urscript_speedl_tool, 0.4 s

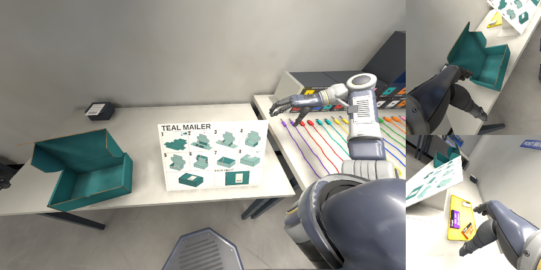R 359 395 453, -28 96 8, -92 -29 26, 96, tips 15 -12 123, 20 102 125, 4 107 125, -13 107 122, -28 105 102. L -598 388 102, 4 100 8, -45 8 -89, 96, tips 15 12 123, 21 -105 125, 4 -107 125, -12 -107 122, -27 -103 103. Base. Camera 1391, 0 74 67, 100 0 0

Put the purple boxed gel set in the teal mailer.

speedl(in_tool([-0.089, 0.105, 0.156, 0.33, 0.08, -0.43]), a=5) # right
rq_move(0) # right
set_thumb([0.000, 0.000, 0.000]) # right
set_index([0.000, 0.000, 0.000]) # right
set_middle([0.000, 0.000, 0.000]) # right
set_ring([0.000, 0.000, 0.000]) # right
set_little([0.000, 0.000, 0.000]) # right
speedl(in_tool([0.000, 0.000, 0.000, 0.00, 0.00, 0.00]), a=5) # left
rq_move(1) # left
set_thumb([0.000, 0.000, 0.000]) # left
set_index([0.000, 0.000, 0.000]) # left
set_middle([0.000, 0.000, 0.000]) # left
set_ring([0.000, 0.000, 0.000]) # left
set_little([0.000, 0.000, 0.000]) # left
set_base([0.000, 0.000, 0.000])
